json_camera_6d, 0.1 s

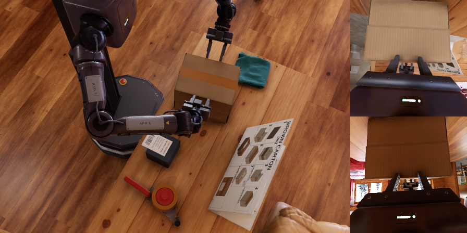R 108 -69 1602, 26 -49 83, -96 -25 15, 50. L 174 -264 1693, -24 96 16, 95 26 -15, 50. Base. Camera 1624, 0 -42 -91
{"right": {"position": [0.108, -0.069, 1.602], "rotation": [-0.136, 0.836, 0.532, -0.957, -0.250, 0.147], "gripper": 0.050}, "left": {"position": [0.174, -0.264, 1.693], "rotation": [0.185, -0.119, 0.975, 0.953, 0.263, -0.149], "gripper": 0.050}, "base": [0.000, 0.000, 0.000]}

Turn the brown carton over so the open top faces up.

{"right": {"position": [0.109, -0.071, 1.604], "rotation": [-0.158, 0.819, 0.551, -0.955, -0.269, 0.126], "gripper": 0.050}, "left": {"position": [0.173, -0.261, 1.693], "rotation": [0.154, -0.111, 0.982, 0.956, 0.267, -0.120], "gripper": 0.050}, "base": [0.000, 0.000, 0.000]}
